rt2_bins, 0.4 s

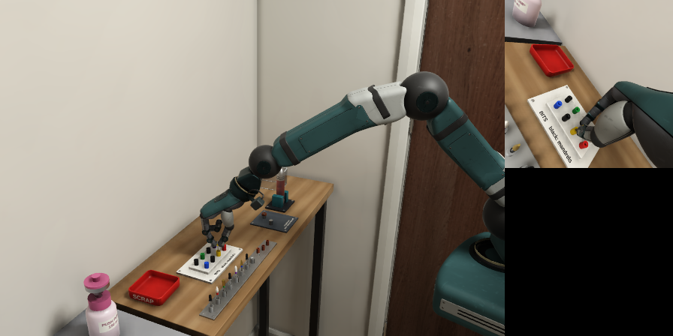R 589 385 51, 0 0 -100, 82 57 0, 0, tips 15 39 124, 16 55 125, 7 44 69. Camera -141 1071 661, 62 -69 -39, -74 -67 0

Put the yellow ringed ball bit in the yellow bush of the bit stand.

0 128 128 125 128 128 128 255 128 123 129 128 132 128 128 128 128
